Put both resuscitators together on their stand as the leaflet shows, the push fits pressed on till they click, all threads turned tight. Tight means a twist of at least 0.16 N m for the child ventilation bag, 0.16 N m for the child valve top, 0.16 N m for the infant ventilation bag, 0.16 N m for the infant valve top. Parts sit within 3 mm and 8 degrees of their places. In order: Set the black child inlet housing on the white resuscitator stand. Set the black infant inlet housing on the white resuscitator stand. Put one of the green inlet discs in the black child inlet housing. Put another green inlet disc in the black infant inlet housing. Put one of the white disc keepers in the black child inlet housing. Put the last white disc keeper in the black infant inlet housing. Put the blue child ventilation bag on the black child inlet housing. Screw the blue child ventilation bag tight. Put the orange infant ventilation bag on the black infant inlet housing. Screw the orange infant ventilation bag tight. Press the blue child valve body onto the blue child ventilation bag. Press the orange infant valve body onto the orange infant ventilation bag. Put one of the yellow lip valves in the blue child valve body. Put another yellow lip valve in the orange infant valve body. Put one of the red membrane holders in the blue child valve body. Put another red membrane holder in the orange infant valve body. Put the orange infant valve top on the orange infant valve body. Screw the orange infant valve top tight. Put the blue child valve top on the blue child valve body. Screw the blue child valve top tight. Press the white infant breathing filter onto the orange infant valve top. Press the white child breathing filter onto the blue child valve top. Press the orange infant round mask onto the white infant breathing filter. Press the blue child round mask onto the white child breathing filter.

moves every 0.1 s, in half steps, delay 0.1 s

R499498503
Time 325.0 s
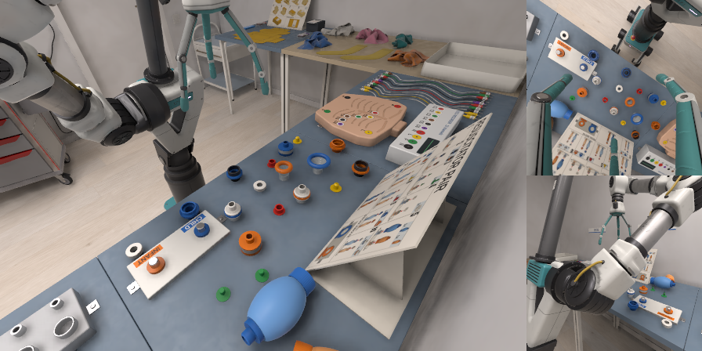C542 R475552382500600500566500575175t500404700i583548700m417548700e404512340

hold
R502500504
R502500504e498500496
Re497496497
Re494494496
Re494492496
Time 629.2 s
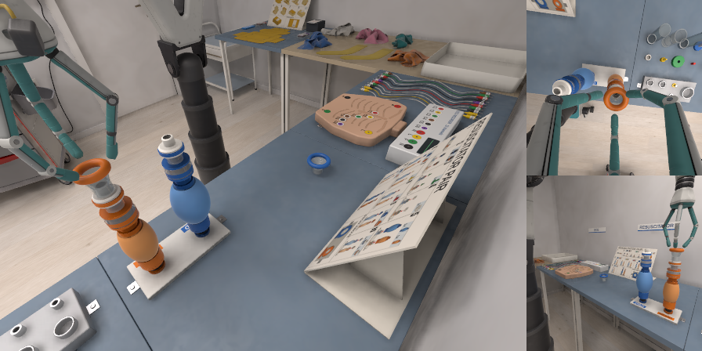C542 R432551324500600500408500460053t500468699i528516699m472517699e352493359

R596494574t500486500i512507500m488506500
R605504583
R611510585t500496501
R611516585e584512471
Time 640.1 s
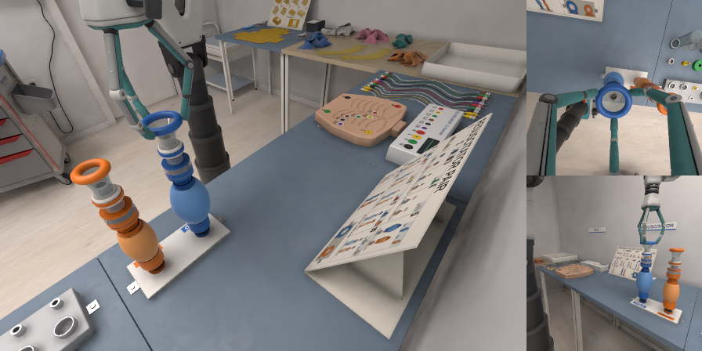C542 R453549346500600500408500460068t500459699i535519699m466520699e366494353

R488462508t500498500i501501500m498501500
R468462516t500496500i503502500m497502500
R446472526
R417486536500498500500t500499500i503502500m497502500
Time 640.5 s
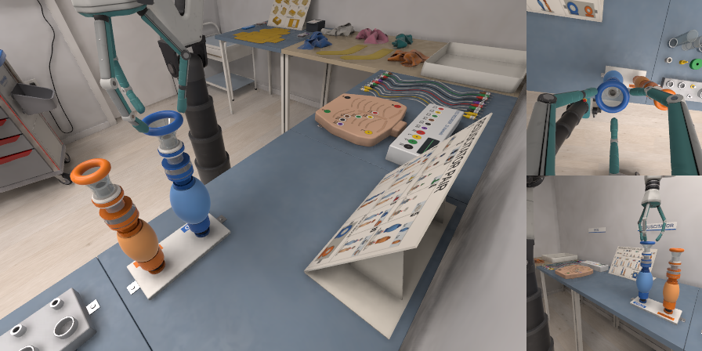C542 R451545347500600500408500460073t500456699i536520699m463521699e365493353

R398494543
R391496547
R395496545
R414498538
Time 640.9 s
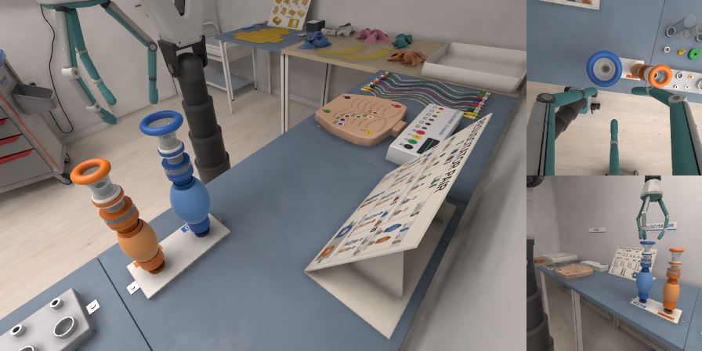C542 R435544353500600499409500459078t500454699i539522699m461523699e350492361

R437498530
R464498518
hold
hold
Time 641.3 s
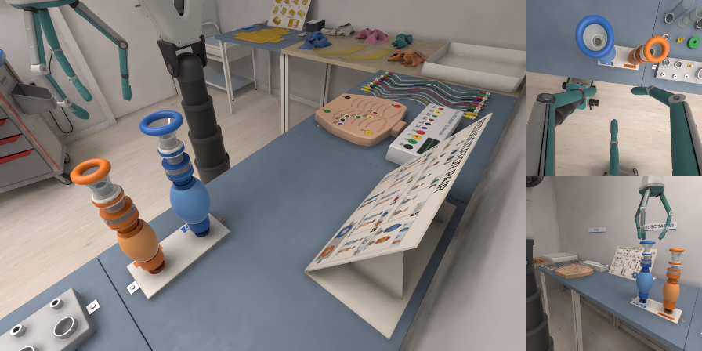C542 R423544357500600500409500459078t500454699i539522699m460523699e337490369

hold
hold
hold
hold
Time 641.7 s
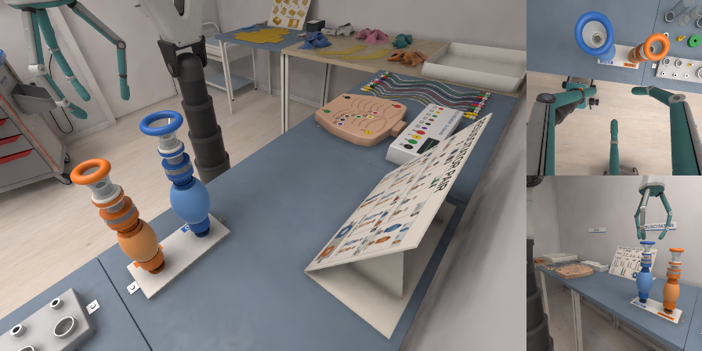C542 R422544358500600500409500459078t500454699i539522699m460523699e337490370

hold
hold
hold
hold
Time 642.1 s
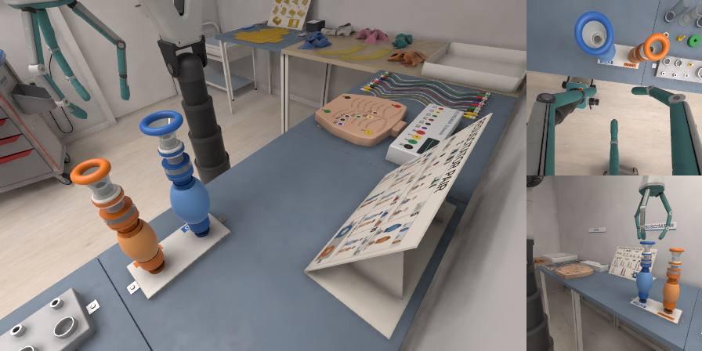C542 R422544358500600500409500459078t500454699i539522699m460523699e337490370

hold
hold
hold
hold
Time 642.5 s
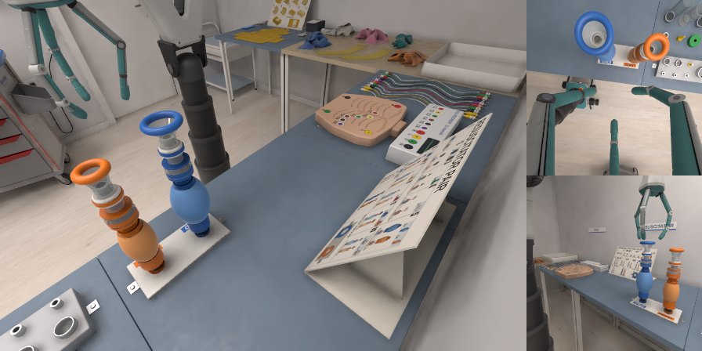C542 R422544358500600500409500459078t500454699i539522699m460523699e337490370

done
